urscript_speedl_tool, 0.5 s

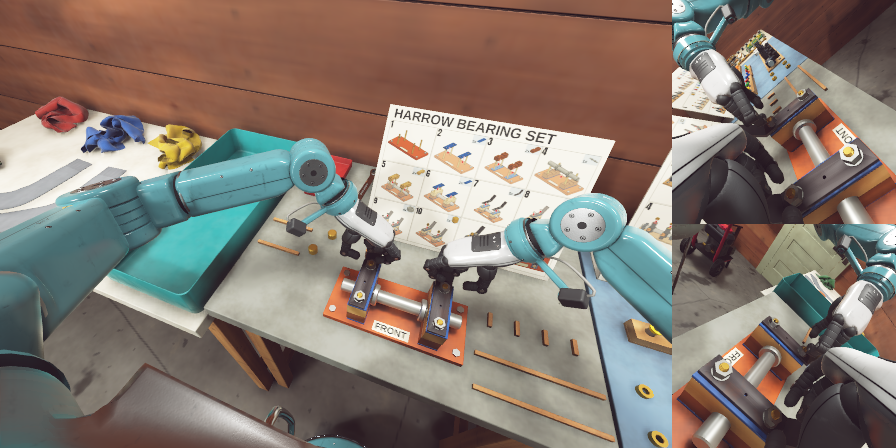R 210 463 261, 0 100 0, -94 0 35, 16, tips 17 25 107, 17 69 108, 6 44 74. L 60 464 314, 0 100 0, -97 0 24, 16, tips 17 -25 107, 17 -68 108, 6 -44 74. Base. Camera 564, 0 75 66, 100 0 0

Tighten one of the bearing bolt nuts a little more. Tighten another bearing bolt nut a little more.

speedl(in_tool([0.001, 0.017, 0.034, 0.00, 0.00, 0.00]), a=5) # right
rq_move(224) # right
set_thumb([-0.001, -0.004, 0.000]) # right
set_index([0.001, -0.005, -0.001]) # right
set_middle([0.000, 0.000, 0.000]) # right
speedl(in_tool([-0.004, -0.013, 0.033, -0.01, 0.01, -0.03]), a=5) # left
rq_move(224) # left
set_thumb([-0.001, 0.002, 0.000]) # left
set_index([0.001, 0.006, -0.001]) # left
set_middle([0.000, 0.000, 0.000]) # left
set_base([0.000, 0.000, 0.000])
